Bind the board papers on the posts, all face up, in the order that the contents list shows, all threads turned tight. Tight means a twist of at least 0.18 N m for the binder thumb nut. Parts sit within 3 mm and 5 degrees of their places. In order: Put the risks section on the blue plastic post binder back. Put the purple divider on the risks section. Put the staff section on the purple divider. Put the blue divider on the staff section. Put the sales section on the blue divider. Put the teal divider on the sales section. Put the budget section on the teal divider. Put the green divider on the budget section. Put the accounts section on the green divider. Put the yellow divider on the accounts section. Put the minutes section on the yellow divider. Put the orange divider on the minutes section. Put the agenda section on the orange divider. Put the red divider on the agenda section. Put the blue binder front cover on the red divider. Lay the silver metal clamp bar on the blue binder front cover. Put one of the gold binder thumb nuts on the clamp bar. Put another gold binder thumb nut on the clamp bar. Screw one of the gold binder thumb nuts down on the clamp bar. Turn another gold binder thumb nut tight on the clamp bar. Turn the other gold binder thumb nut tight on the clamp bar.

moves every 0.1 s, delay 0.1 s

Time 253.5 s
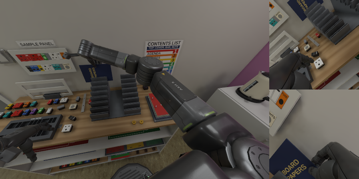C542 R435577397495595530470470590000t516543624i520555625m505553625r488551623l472551609e519549330 L405610285500600500507500400096t515512623i521394624m504394625r487393622l472396602e371559191

R501486500497501500500e493489495
R501480500494501500500e488487493
R501472501491501499500e480482485
R503467500488501498500
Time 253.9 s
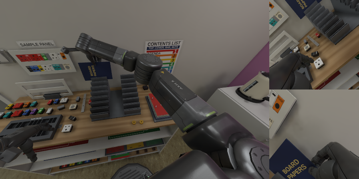C542 R435571397496597525470475592000t516543624i520555625m505553625r488551623l472551609e517545329 L405610285500600500507500400096t515512623i521394624m504394625r487393622l472396602e371559191

R511468498487503500500
R522474495486505503500
R535483494486508506500t503534480m500492496r500497498
R546492493486511508500e549497525
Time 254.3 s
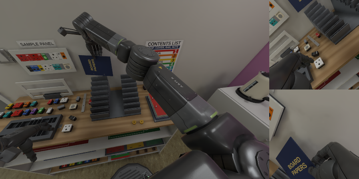C542 R440560396495600507475492596000t517543624i520556626m505552624r489546621l472551609e511537324 L405610285500600500507500400096t515512623i521394624m504394625r487393622l472396602e371559191

R555501491486514509500
R561508488485515510500
R565514485483516511500t502534480i500476488
R565517485483516512500
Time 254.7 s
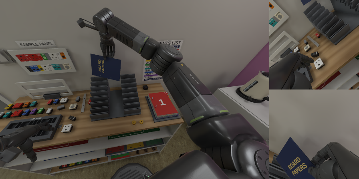C542 R461561391481598490493509599000t517543624i520556626m505552624r488547621l472551609e533538334 L405610285500600500507500400096t515512623i521394624m504394625r487393622l472396602e371559190

R566519486483516512500e569525507
R565521486483516512500e568524500
R566523486482516511500
R566525485482516511500
